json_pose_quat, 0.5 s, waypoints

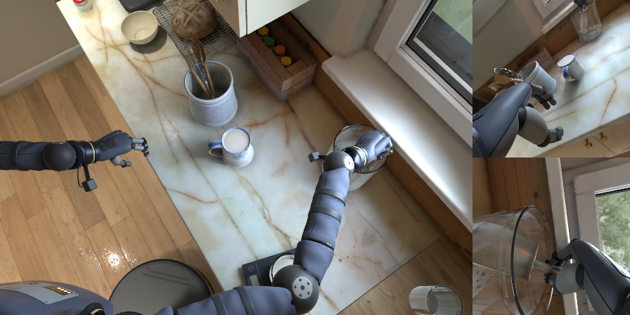R 648 -704 187, 4 -67 -74, 96 -17 21, 0, tips 15 41 123, 26 52 126, 7 47 123, -10 43 56, -22 42 51. L 500 -9 184, 11 -15 -98, -73 66 -18, 42, tips 15 -18 124, 24 -75 125, 6 -75 125, -10 -41 66, -21 -39 60. Camera 218 -422 1102, 35 12 -93, 21 -98 -5
{"right": {"position": [0.648, -0.704, 0.187], "rotation": [0.298, 0.737, 0.571, -0.202], "gripper": 0.000, "thumb": [0.015, 0.041, 0.123], "index": [0.026, 0.052, 0.126], "middle": [0.007, 0.047, 0.123], "ring": [-0.010, 0.043, 0.056], "little": [-0.022, 0.042, 0.051]}, "left": {"position": [0.500, -0.009, 0.184], "rotation": [0.019, -0.400, 0.912, -0.093], "gripper": 0.042, "thumb": [0.015, -0.018, 0.124], "index": [0.024, -0.075, 0.125], "middle": [0.006, -0.075, 0.125], "ring": [-0.010, -0.041, 0.066], "little": [-0.021, -0.039, 0.060]}}

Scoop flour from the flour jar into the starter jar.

{"right": {"position": [0.628, -0.727, 0.221], "rotation": [0.224, 0.814, 0.518, -0.139], "thumb": [0.016, 0.065, 0.111], "index": [0.021, 0.039, 0.121], "middle": [0.005, 0.040, 0.118], "ring": [-0.011, 0.043, 0.056], "little": [-0.021, 0.041, 0.051]}, "left": {"position": [0.500, -0.008, 0.183], "rotation": [0.019, -0.396, 0.913, -0.093], "thumb": [0.015, -0.017, 0.124], "ring": [-0.010, -0.041, 0.065]}}
